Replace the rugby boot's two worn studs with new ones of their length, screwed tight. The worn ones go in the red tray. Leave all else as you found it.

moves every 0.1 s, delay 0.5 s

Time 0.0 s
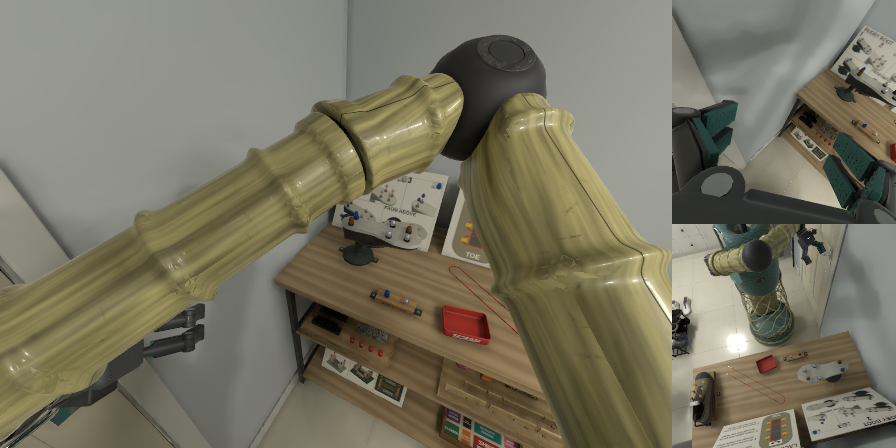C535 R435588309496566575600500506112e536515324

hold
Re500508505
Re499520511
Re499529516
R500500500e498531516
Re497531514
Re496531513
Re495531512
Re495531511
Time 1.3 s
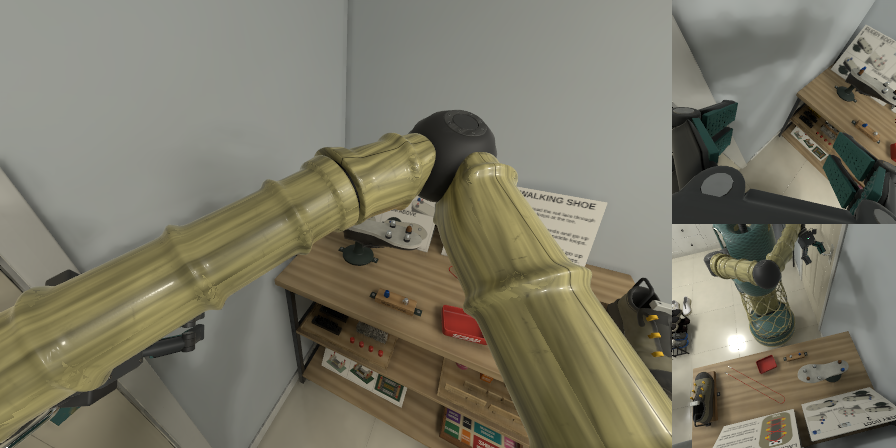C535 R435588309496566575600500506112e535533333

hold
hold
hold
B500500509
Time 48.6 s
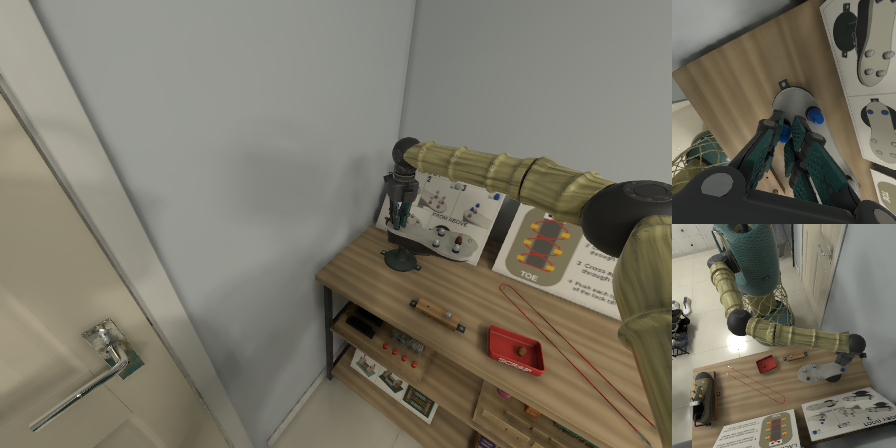C535 R551625434500600500598500522013e608555329

hold
R500503499500522500500e492482500
R500502499500544500500
R500502499500551500500
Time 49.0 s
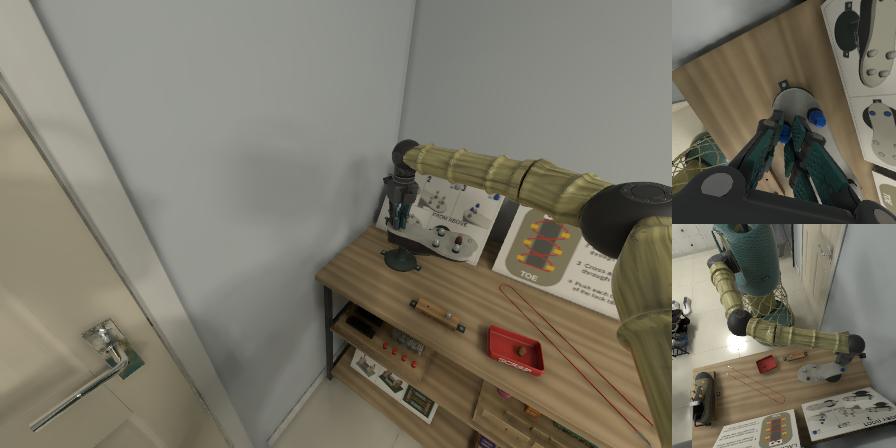C534 R551626434500600500598500522013e608556329

R500502499500551500500
R500502499500552500500e493489500
R500502499501552499500
R500502499501552499500e494490499
R500502499501553500500
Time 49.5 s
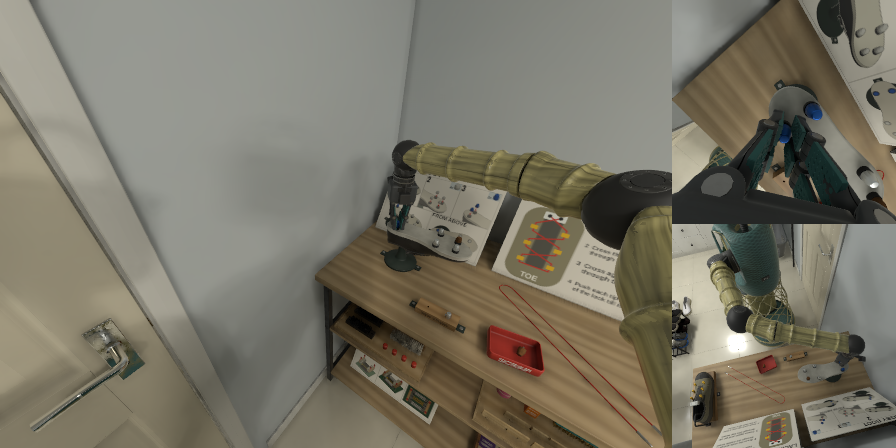C534 R551627435500600500600500490013e605550329

R500502499500554500500e493490499
R500502499500554500500
R500502499501554500500
R500502499501555499500e490487499
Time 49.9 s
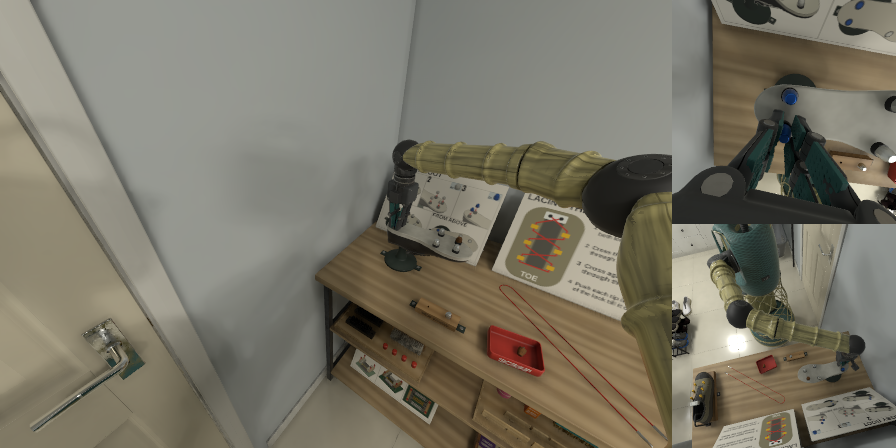C535 R551627434500600500564500424013e602545328

R500502499500555499500
R500502499500554500500
R500502499501554500500e488487499
R500502499501555499500
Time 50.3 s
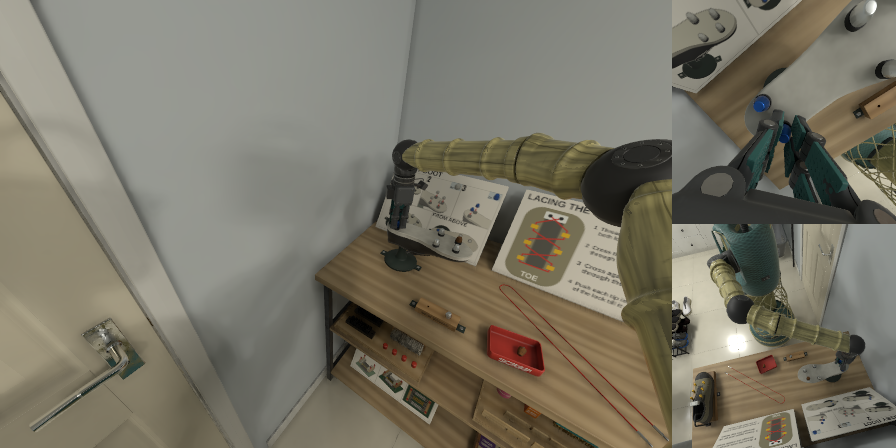C535 R551627434499600500490500400013e599540328

R500502499500555500500e486488499
R500502499500555500500
R500502499501556499500e483487499
R500502499501557499500
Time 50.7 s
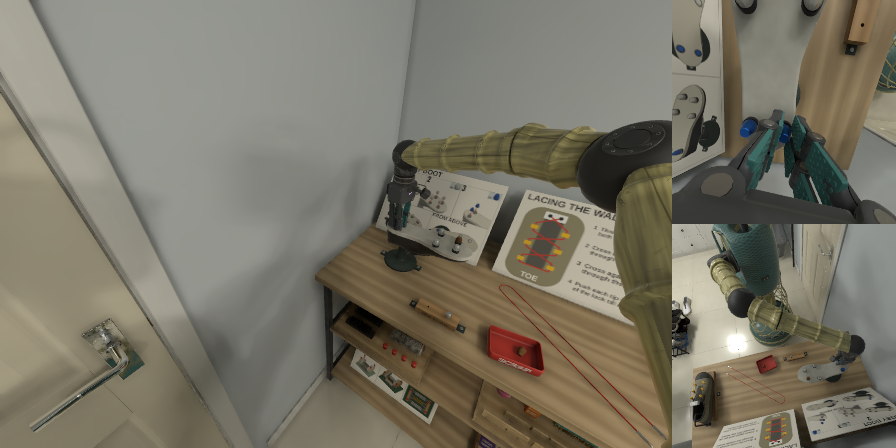C535 R551627434499600500421500439013e594534328

R500502499501557500500
R500502499500557500500e479489500
R500502499500557500500
R499502499501557500500
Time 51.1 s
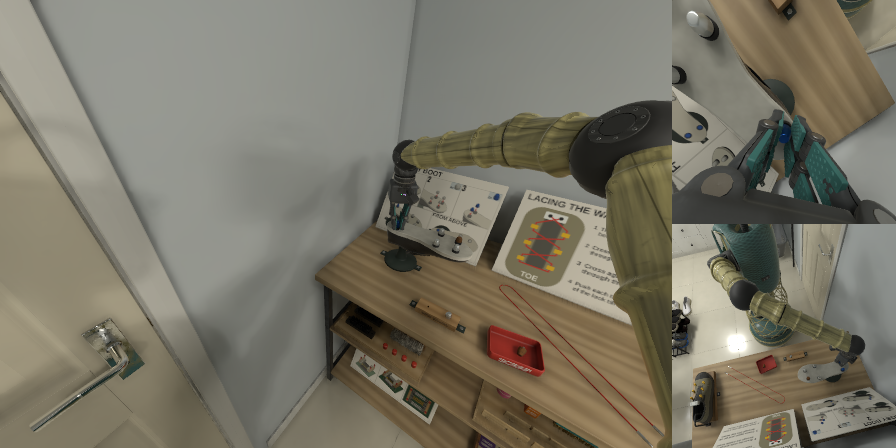C535 R551627434499600500401499516013e588529327

R499502499501557499500e476490499
R499500499500557499500
R499499499500557500500
R499496499501557500500
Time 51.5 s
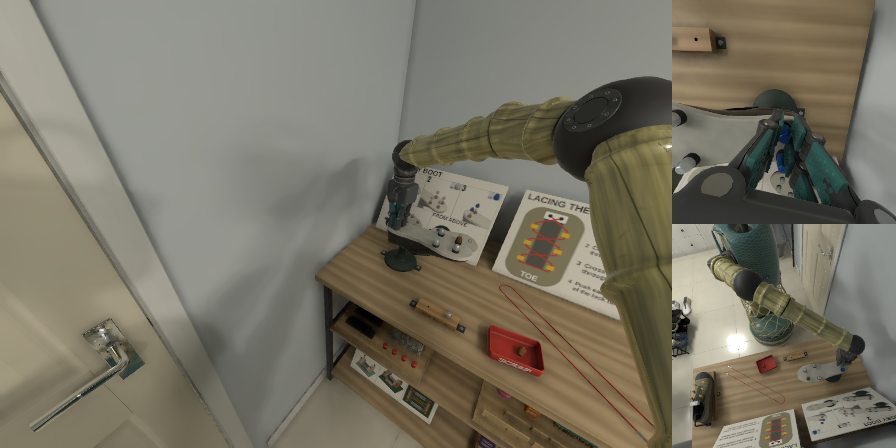C535 R551627434500600500447500585013e580524327

R499494499501554499500e475492498
R499493499501536499500e484494498
Re493496498
hold
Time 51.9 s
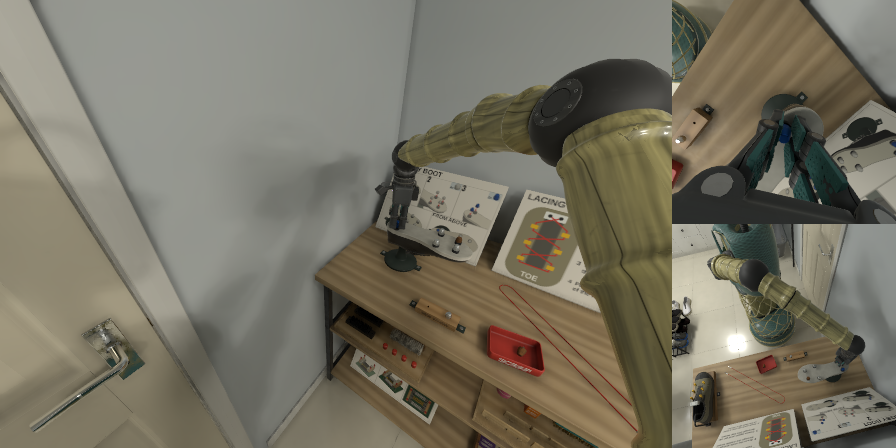C535 R551627434500600500529500596013e569519326

R499493499500500500500
hold
hold
R499493499500500500515
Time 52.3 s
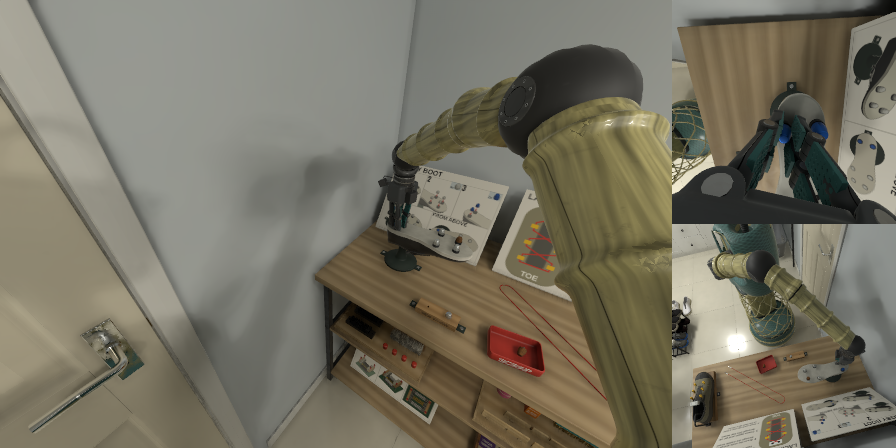C535 R551627434500600500585500552013e560517325

R499493499500500500509
hold
hold
R500502501500497500500
R500501500500478500500
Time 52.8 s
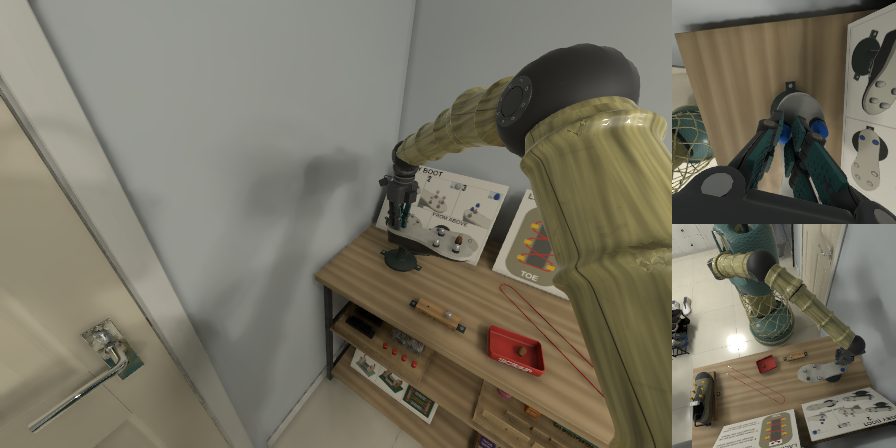C535 R551627434500600500586500551013e560517325

R500500499500455500500
R500500500499443500500e527506501
R501501500499441500500
R501501500499442500500
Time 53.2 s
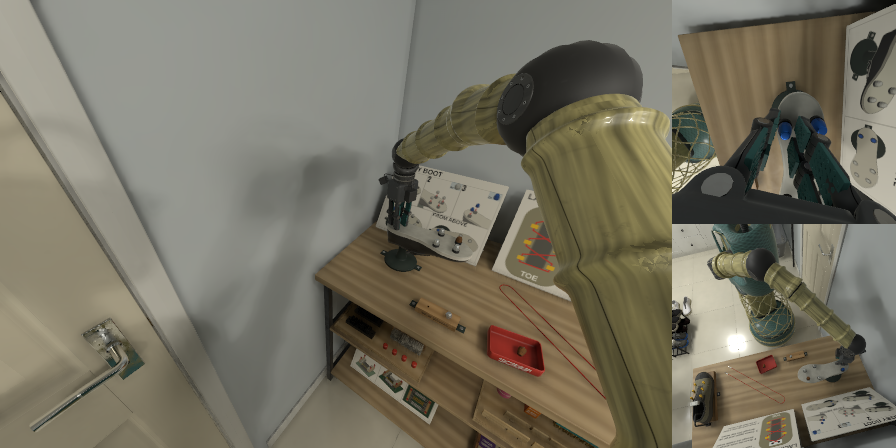C535 R551626434500600500586500551022e559516325

R499500500499443500500e526511501
R499500500499444500500
R501502500499444500500
R500501500499444500500e523512501
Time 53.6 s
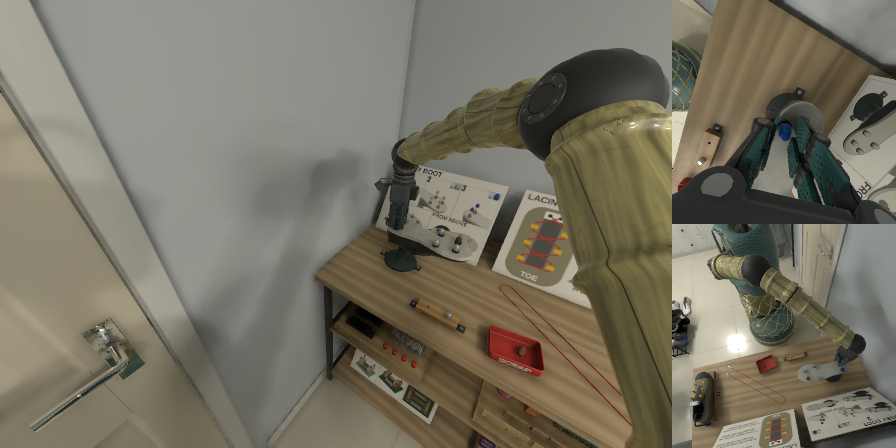C535 R551626434500600500535500594022e567518326

R499500500499443501500
R501500500499444501500
R500501500499446500500e518514500
R499501500500446500500
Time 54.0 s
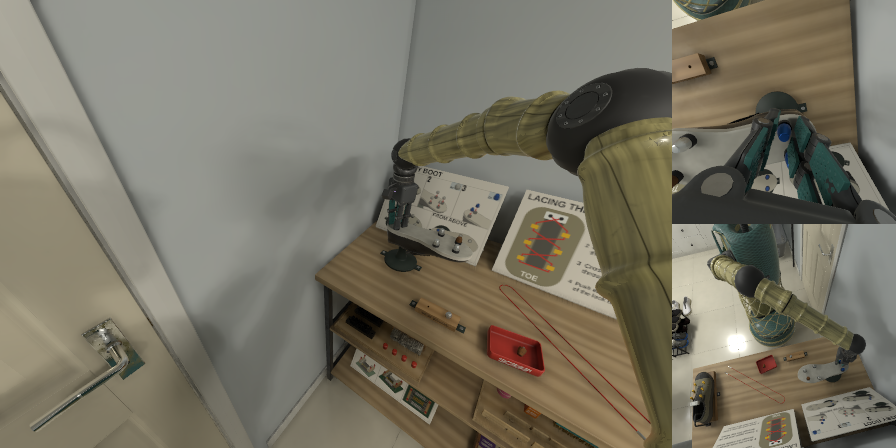C535 R551626434500600500451500587022e577522326

R500501500500446500500
R500500500499447500500e514513500
R499500499499447500500e518519502
R500501500499446500500e518520502
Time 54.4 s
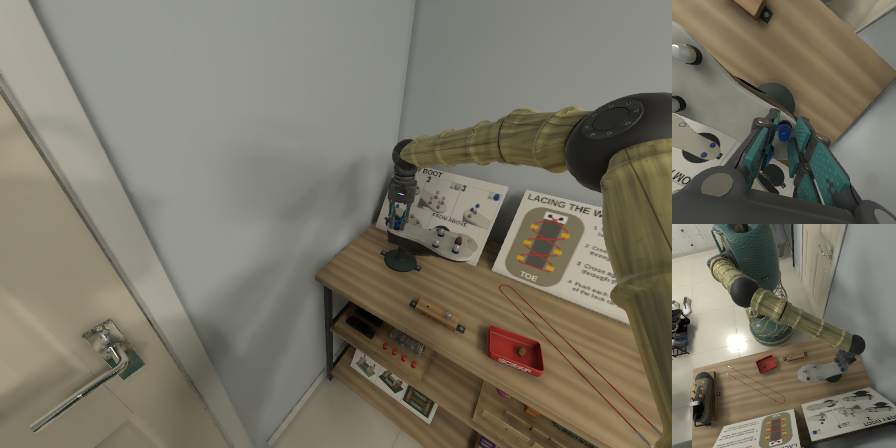C535 R551627434500600500402500521022e586528327

R501501500499446500500
R500501500499446500500e511515500
R499500500500447500500
R500501500500448500500
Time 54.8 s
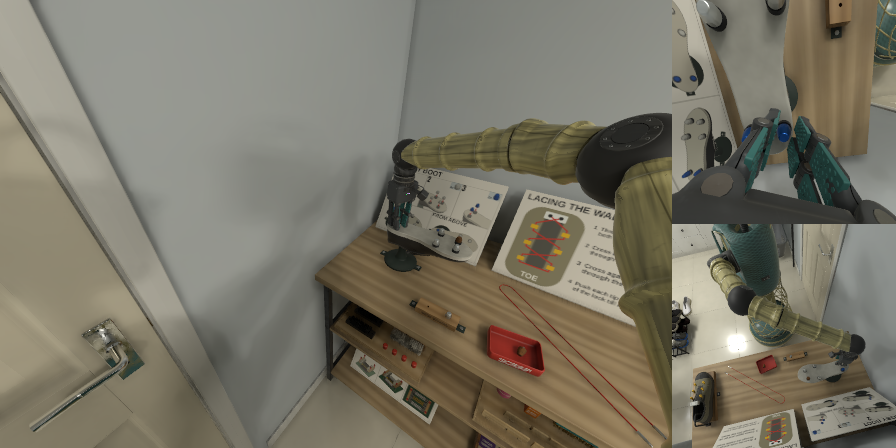C535 R551626434500600500418500443022e593533327

R500500499499449500500e508512501
R499501499499449500500
R500501500499455500478
R500500500500474500500
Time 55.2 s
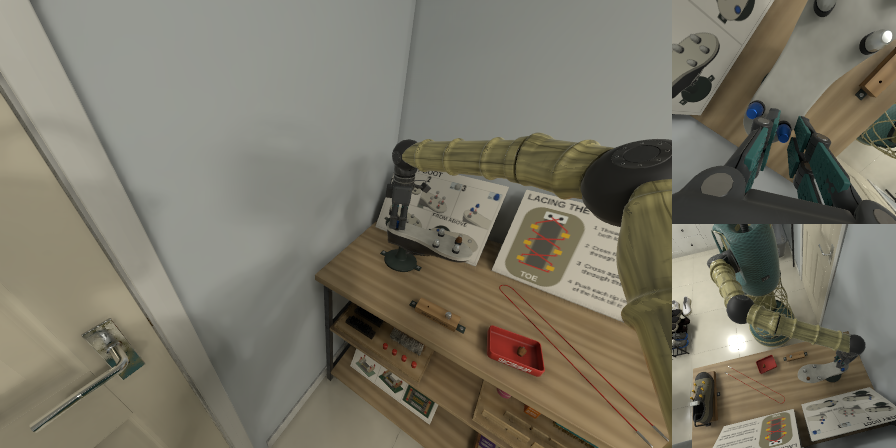C535 R551627434500600500485500401022e600541328

hold
hold
R500499499500507500500
R500499499500526500500
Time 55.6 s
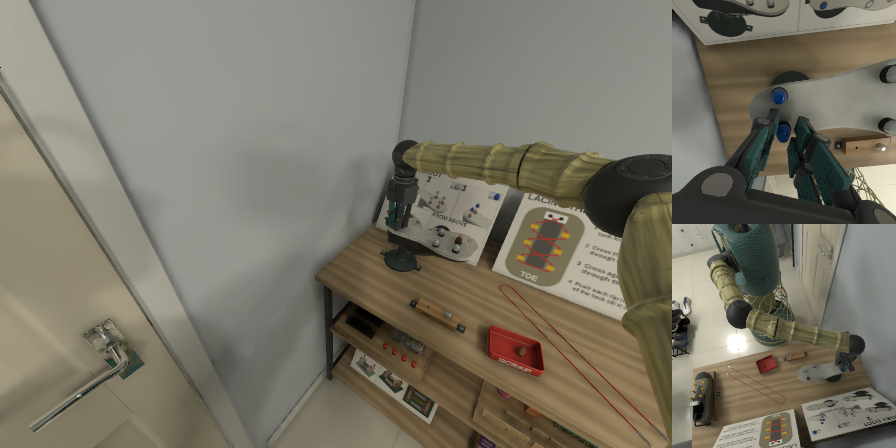C535 R551627434500600500558500418022e603546328

R500500499500544500500
R500500499500551500500
R500500499501553500500
R500500499501554499500e492488499
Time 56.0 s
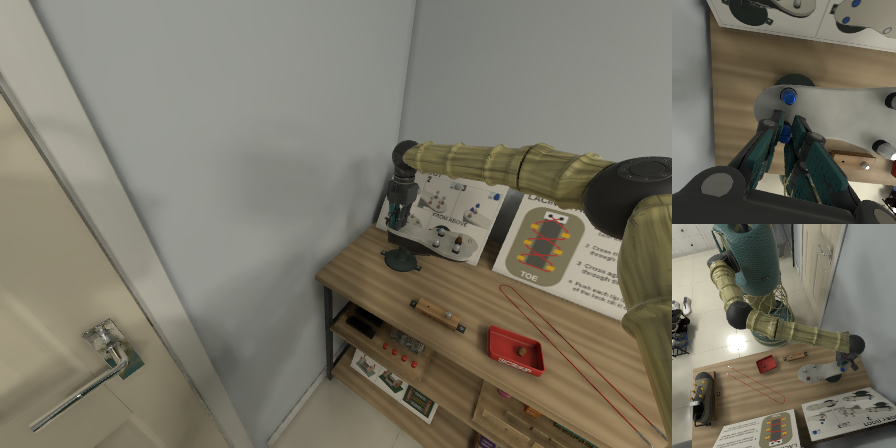C535 R551627434500600500568500427013e603546328

R500500499501555499500
R500500499501555500500
R501500499501555500500e488486499
R501500499500555499500
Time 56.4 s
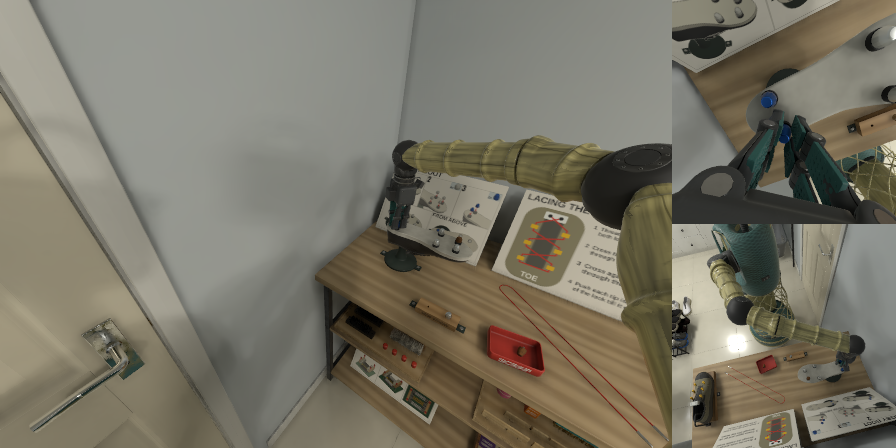C535 R551627434499600500513500401013e600542328

R501500499500555499500e486487499
R500500499501555499500
R500500499501555500500
R500500499501555500500e484487499
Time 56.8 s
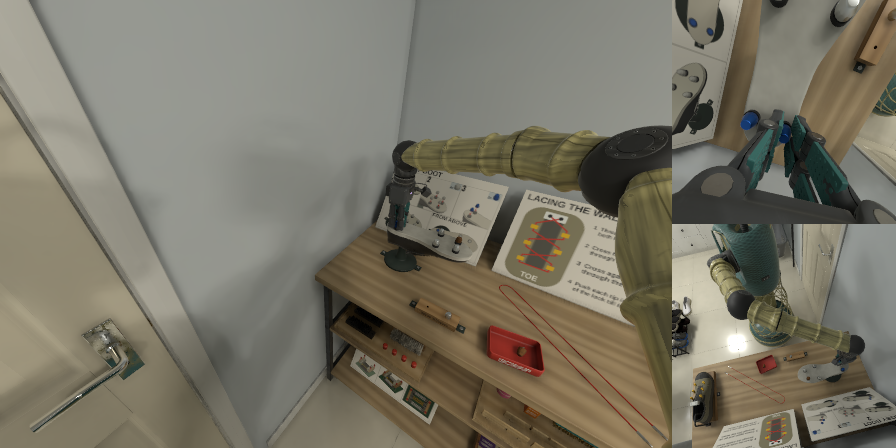C535 R551627434499600500437500423013e596537328

R501500499500556499500
R501500499500556499500e481488499
R500500499501557499500
R500500499501557499500
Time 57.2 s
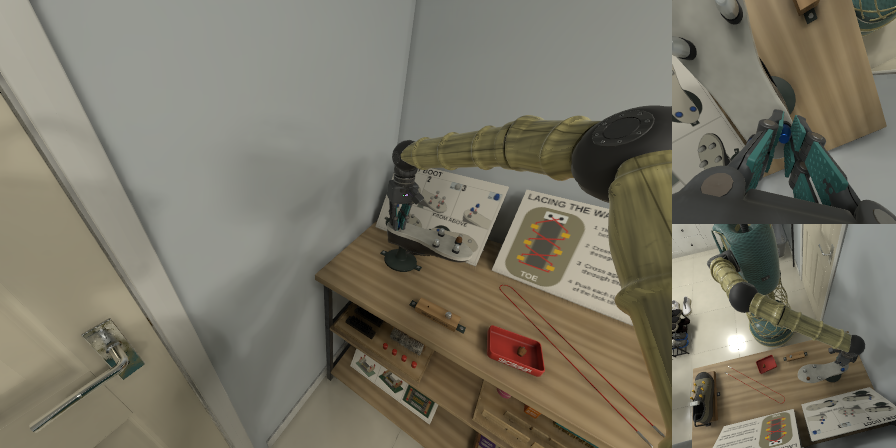C535 R551627434499600500400499493013e591531327

R500500499501558499500e477488499
R500500499501558499500
R500500499501558500500
R500500499501559500500e473491499
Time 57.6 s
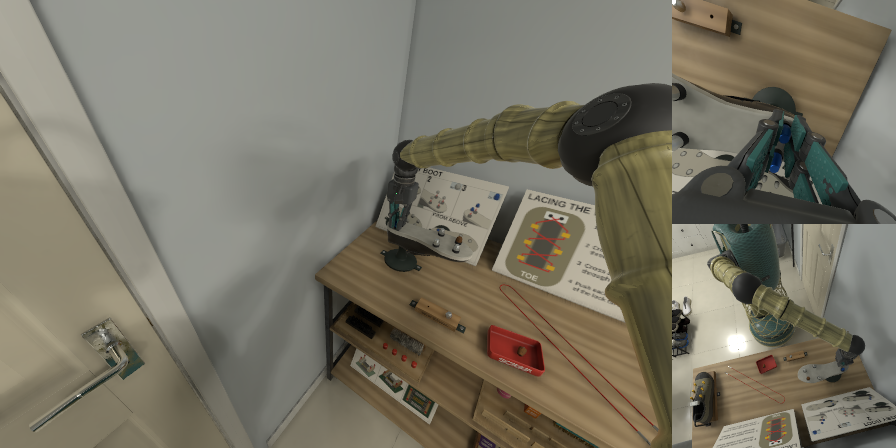C535 R551627434499600500428500569013e583526327

R500500499501560499500
R500500499500560499500e471494500
R500500499500547499500
R500500499501523499500
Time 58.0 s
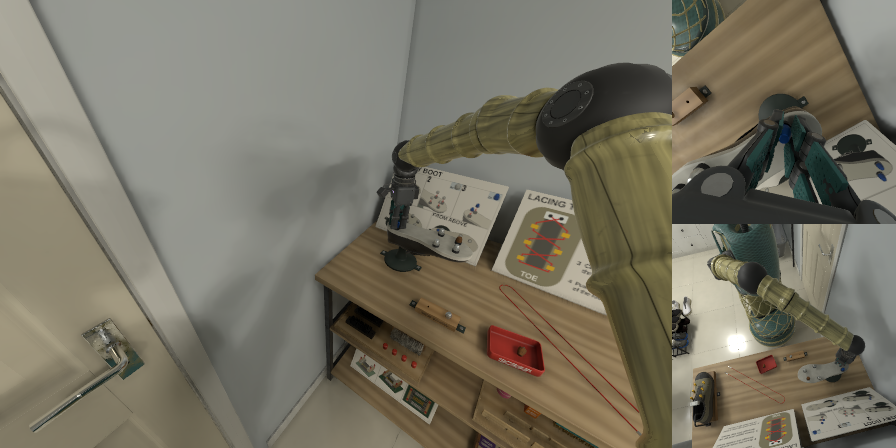C535 R551627434499600500505500600013e573521326

hold
hold
R500500499500500500514
R500500500500500500509
